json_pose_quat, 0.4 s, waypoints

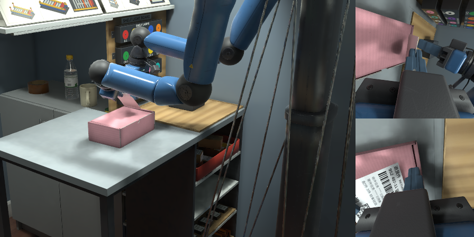R 560 -50 122, 14 1 -99, 5 -100 0, 0. L 540 62 164, 35 -77 -53, 4 -56 83, 0. Base. Camera -482 1263 627, 51 -79 -33, -84 -55 2
{"right": {"position": [0.560, -0.050, 0.122], "rotation": [0.002, -0.997, -0.027, -0.071], "gripper": 0.000}, "left": {"position": [0.540, 0.062, 0.164], "rotation": [0.460, 0.869, 0.100, 0.149], "gripper": 0.000}, "base": [0.000, 0.000, 0.000]}

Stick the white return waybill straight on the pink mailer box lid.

{"right": {"position": [0.560, -0.050, 0.123], "rotation": [0.002, -0.997, -0.027, -0.073]}, "left": {"position": [0.538, 0.070, 0.144]}}
